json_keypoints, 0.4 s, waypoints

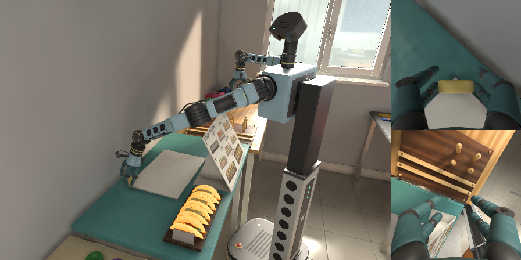R 455 -199 1147, 0 0 -100, -67 -74 0, 53, tips 19 -35 131, 19 35 131, -19 35 131, -19 -35 131. L 465 677 889, 16 38 -91, 92 -39 0, 60, tips 19 39 131, 19 -38 131, -19 -42 131, -19 42 131. Base. Camera -494 1212 1629, 62 -66 -42, -72 -69 1
{"right": {"points": [454.9, -199.0, 1267.2, 479.3, -171.3, 1147.3, 430.1, -225.8, 1147.2], "thumb": [18.6, -35.0, 131.0], "index": [18.6, 34.7, 131.1], "middle": [-18.6, 34.6, 131.0], "ring": [-18.6, -35.1, 131.2]}, "left": {"points": [445.6, 631.2, 999.0, 501.4, 660.9, 889.4, 427.6, 692.2, 889.6], "thumb": [18.6, 38.5, 131.2], "index": [18.6, -37.8, 131.1], "middle": [-18.6, -41.6, 131.3], "ring": [-18.6, 41.9, 131.1]}, "base": [0.0, 0.0, 0.000]}

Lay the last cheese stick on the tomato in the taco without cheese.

{"right": {"points": [454.4, -199.1, 1267.4, 478.9, -171.4, 1147.5, 429.7, -226.0, 1147.3], "thumb": [18.6, -35.3, 131.0], "index": [18.6, 34.6, 131.1], "middle": [-18.6, 34.5, 131.1], "ring": [-18.6, -35.4, 131.2]}, "left": {"points": [380.5, 633.2, 1070.9, 431.3, 670.0, 961.2, 354.7, 690.8, 961.4], "thumb": [18.6, 37.9, 131.2], "index": [18.6, -37.5, 131.1], "middle": [-18.6, -39.1, 131.3], "ring": [-18.6, 39.7, 130.7]}, "base": [-0.1, 0.2, 0.000]}
